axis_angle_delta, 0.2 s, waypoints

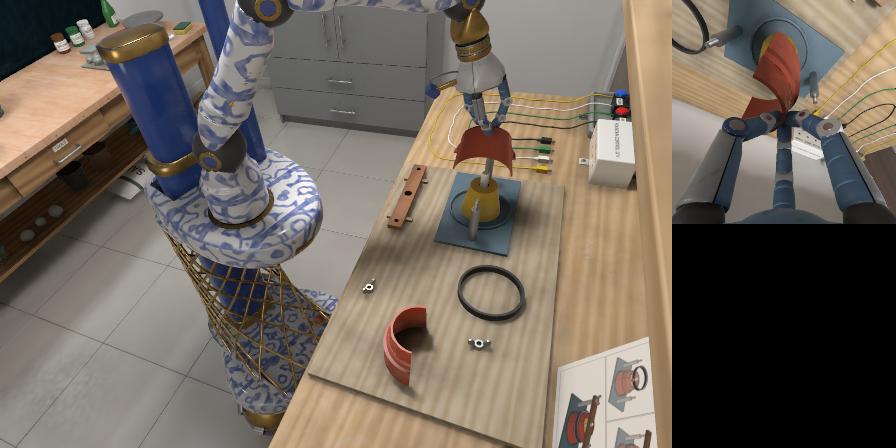R 478 371 1064, 27 10 -96, -32 95 0, 1, tips 0 -10 147, 7 4 146, -6 4 146. Base. Camera 814 -357 1572, -54 46 -70, 73 68 -12

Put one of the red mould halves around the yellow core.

position: 0.0 1.9 -4.9; rotation: 0.81 -0.49 0.31 0.5; gripper: 0.0; thumb: 0.0 0.9 -0.4; index: -0.5 -0.6 -0.3; middle: 0.5 -0.7 -0.4
base: 0.0 0.0 0.0
